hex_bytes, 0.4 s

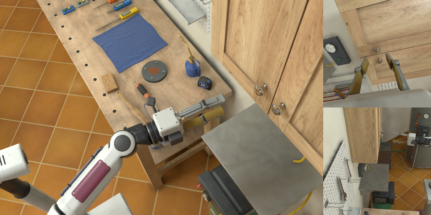R 63 812 445, 93 0 36, 0 -100 0, 62. Camera 2350, -10 87 48, 99 11 0

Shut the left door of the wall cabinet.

done
